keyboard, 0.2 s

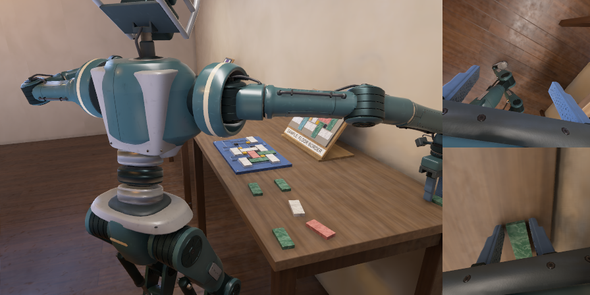R 601 467 794, 0 100 0, 92 0 40, 40. L -420 333 1281, 0 100 0, 86 0 50, 110. Base. Camera 485, -1 36 93, 100 3 0

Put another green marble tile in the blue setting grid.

R> x37
